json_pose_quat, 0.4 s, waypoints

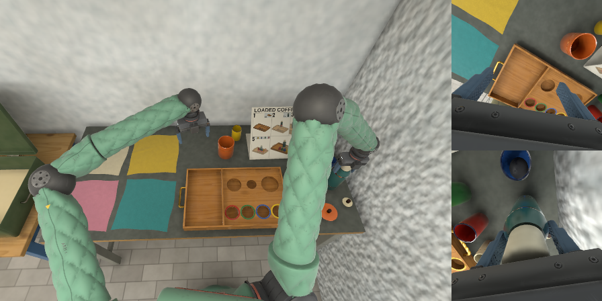R 431 -785 982, -1 -1 -100, -31 -95 1, 72. L 738 -146 1127, 0 0 -100, 0 -100 0, 110. Base. Camera 120 -42 1902, 53 -22 -82, -34 -94 3
{"right": {"position": [0.431, -0.785, 0.982], "rotation": [0.004, 0.988, -0.155, -0.004], "gripper": 0.072}, "left": {"position": [0.738, -0.146, 1.127], "rotation": [0.001, -1.000, 0.000, 0.001], "gripper": 0.110}, "base": [0.000, 0.000, 0.000]}

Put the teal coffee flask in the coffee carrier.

{"right": {"position": [0.434, -0.777, 1.098], "rotation": [0.003, 0.988, -0.156, 0.000], "gripper": 0.062}, "left": {"rotation": [0.001, -1.000, 0.000, 0.000]}}
